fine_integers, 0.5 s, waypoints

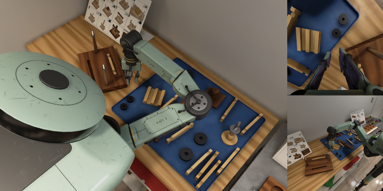R 567 211 100, 1 1 -100, -62 79 0, 23. Base. Camera 54 -348 1046, 42 39 -82, 70 -71 2
56731,21114,10024,-10201,29563,75,2314,0,0,0

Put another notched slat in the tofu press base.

55043,2030,9209,-2627,31252,-16,2314,-22,0,3
